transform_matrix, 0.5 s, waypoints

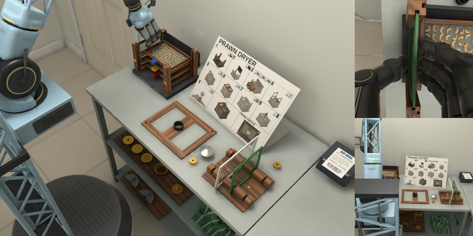R 702 109 163, 26 -11 -96, -6 -99 9, 12, tips 0 -19 176, 30 17 178, 0 17 178, -30 17 178. Camera -138 -921 1066, 47 48 -74, 71 -71 0
matrix: 0.962 -0.065 0.264 0.702 -0.037 -0.994 -0.107 0.109 0.269 0.093 -0.959 0.163; gripper: 0.012; thumb: 0.000 -0.019 0.176; index: 0.030 0.017 0.178; middle: 0.000 0.017 0.178; ring: -0.030 0.017 0.178

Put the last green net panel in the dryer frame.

matrix: 0.962 -0.065 0.264 0.701 -0.038 -0.994 -0.107 0.106 0.270 0.093 -0.958 0.194; ring: -0.030 0.018 0.178
